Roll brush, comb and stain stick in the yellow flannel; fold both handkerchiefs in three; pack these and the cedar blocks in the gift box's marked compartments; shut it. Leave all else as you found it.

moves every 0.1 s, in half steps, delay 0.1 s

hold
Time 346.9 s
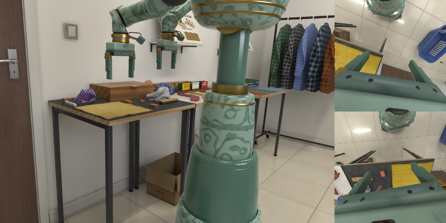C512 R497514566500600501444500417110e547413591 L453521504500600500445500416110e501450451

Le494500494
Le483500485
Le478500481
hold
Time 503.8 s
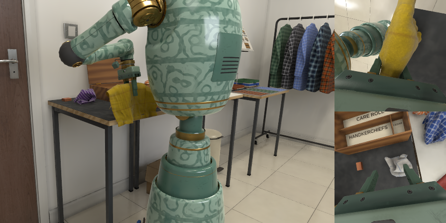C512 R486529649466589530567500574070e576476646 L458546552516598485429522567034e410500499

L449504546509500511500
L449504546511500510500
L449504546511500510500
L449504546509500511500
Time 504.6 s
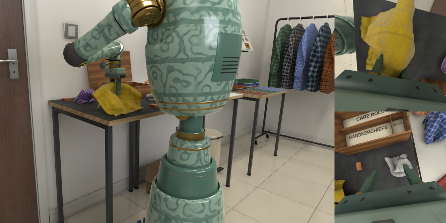C512 R486529649466589530567500574070e576476646 L434548573501600499427502568034e412501505

L452502547508500509500
L449502546508500509500
L449502546508500509500
L449502546508500509500
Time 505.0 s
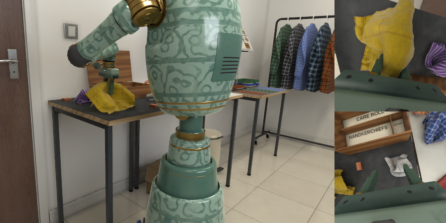C512 R486529649466589530567500574070e576476646 L423549583495600504427493568034e414501509

L449502546508500509500
L450500548510500508500
L451502545510500508500
L452508544509500511500
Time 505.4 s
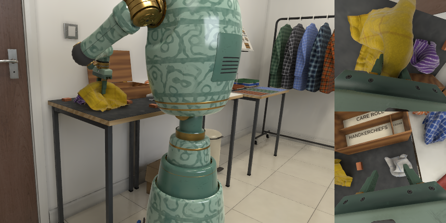C512 R486529649466589531567500574070e576476646 L411549593489599510428485568034e416500516

L460524537
L472538527
L487546513499500498500
L500544500496500493500
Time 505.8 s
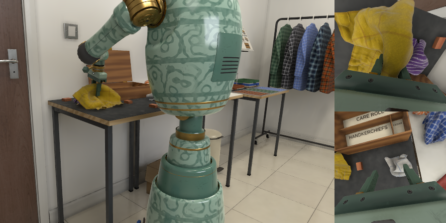C512 R486529649466589531567500574070e576476646 L403555601485598513428480567034e420499522

L505536497496500493500
L505524497497500495500
L505512497
hold
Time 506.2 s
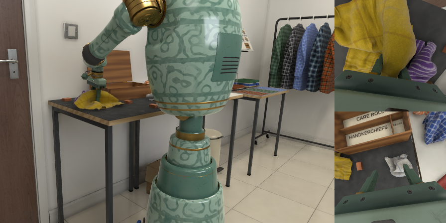C512 R486529649466589530567500574070e576476646 L403563601489599510428486568034e423500525

hold
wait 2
L500500500
L502504499499500498500
L502508499
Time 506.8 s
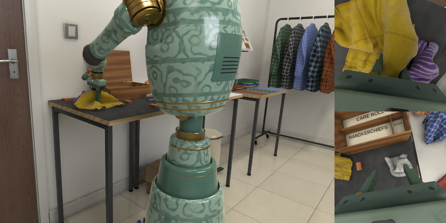C512 R486529649466589530567500574070e576476646 L403564601490599510428486568034e423500525

L501508497497500499500
L502506496
L502502499
hold
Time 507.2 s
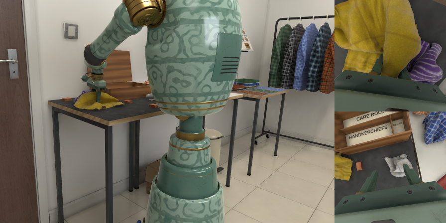C512 R486529649466589530567500574070e576476646 L403565601490599508428488568034e424500526

hold
L502498499500500500518
hold
hold
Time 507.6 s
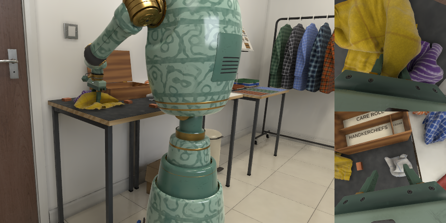C512 R486529649466589530567500574070e576476646 L403566601490599508428488568039e424500526

hold
hold
L500500500
hold
hold
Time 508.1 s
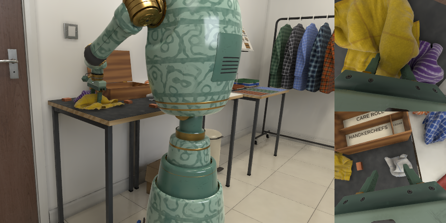C512 R486529649466589530567500574070e576476646 L403566601490599508428488568052e424500526

R495500492499500498500 L501480497
R488502484 L502458496
R481506474496502498500 L504434495
R477508467494504494500 L506422491
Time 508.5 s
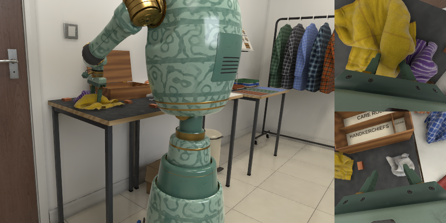C512 R484530647467589530567500574070e574476646 L404560600490599508428487568052e423499525

R474508467494502494500 L510432482499506498500
R474508467494502494500 L512454474497516499500
R475508464494502494500 L509472473497524502500
R477508467495502496500 L506488480497528502500
